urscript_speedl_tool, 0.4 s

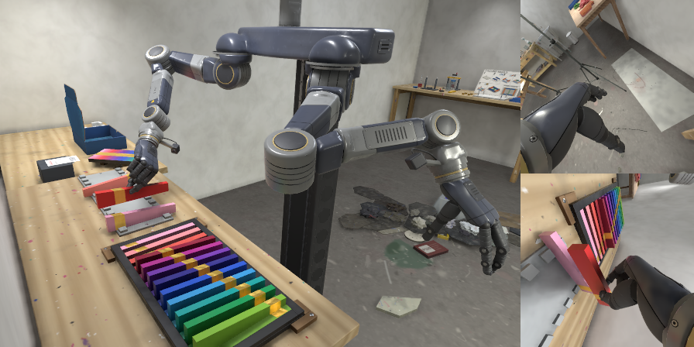R -352 409 852, -55 71 -44, 62 0 -78, 2, tips 15 35 124, 16 59 125, 6 44 63, -10 42 57, -22 42 51. L 391 372 535, -6 100 1, -60 -4 80, 96, tips 15 12 123, 21 -106 124, 4 -106 125, -13 -107 122, -28 -104 102. Base. Camera 1371, 1 38 92, 100 -3 0

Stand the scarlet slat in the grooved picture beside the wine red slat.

speedl(in_tool([0.000, 0.274, -0.002, 0.00, 0.00, 0.00]), a=5) # right
rq_move(255) # right
set_thumb([0.000, 0.000, 0.000]) # right
set_index([0.000, 0.000, 0.000]) # right
set_middle([0.000, 0.000, 0.000]) # right
set_ring([0.000, 0.000, 0.000]) # right
set_little([0.000, 0.000, 0.000]) # right
speedl(in_tool([0.000, -0.001, 0.000, 0.00, 0.00, 0.00]), a=5) # left
rq_move(0) # left
set_thumb([0.000, 0.000, 0.000]) # left
set_index([0.000, 0.000, 0.000]) # left
set_middle([0.000, 0.000, 0.000]) # left
set_ring([0.000, 0.000, 0.000]) # left
set_little([0.000, 0.000, 0.000]) # left
set_base([0.000, 0.000, 0.000])
